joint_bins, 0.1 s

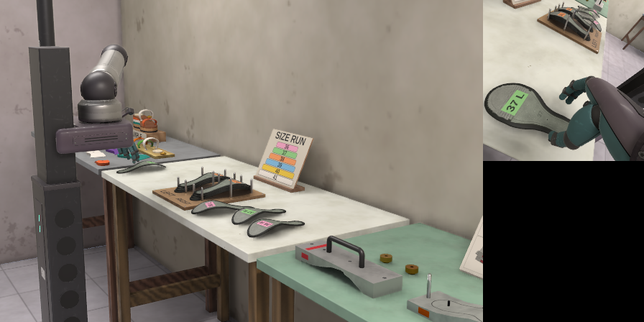R joints -61 76 18 58 138 -86 2, 335 448 58, 26 -1 -97, 3 -100 1, 59, tips 15 10 124, 24 83 125, 6 84 126, -10 40 66, -22 39 60. Torso joints 781. Base. Camera -618 -2057 601, 50 84 -21, 86 -51 0

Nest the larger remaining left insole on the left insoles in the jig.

128 129 128 128 128 128 128 156 128 128 128 128 128 128 128 128 128 128 128 128 128 128 128 128 128 128 128
